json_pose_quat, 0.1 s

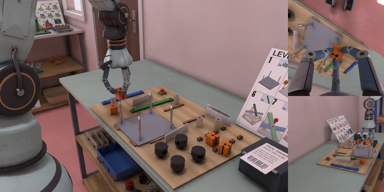R 343 33 156, 0 -1 -100, 27 96 -1, 28, tips 0 -19 146, 21 11 146, -21 11 146. Base. Camera -223 -582 517, 67 60 -42, 66 -75 -3
{"arm": {"position": [0.343, 0.033, 0.156], "rotation": [0.003, 0.136, 0.991, -0.004], "gripper": 0.028, "thumb": [0.000, -0.019, 0.146], "index": [0.021, 0.011, 0.146], "middle": [-0.021, 0.011, 0.146]}, "base": [0.000, 0.000, 0.000]}

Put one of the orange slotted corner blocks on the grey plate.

{"arm": {"position": [0.338, 0.036, 0.148], "rotation": [-0.001, 0.139, 0.990, -0.003], "gripper": 0.013, "thumb": [0.000, -0.014, 0.144], "index": [0.012, 0.008, 0.143], "middle": [-0.012, 0.008, 0.143]}}
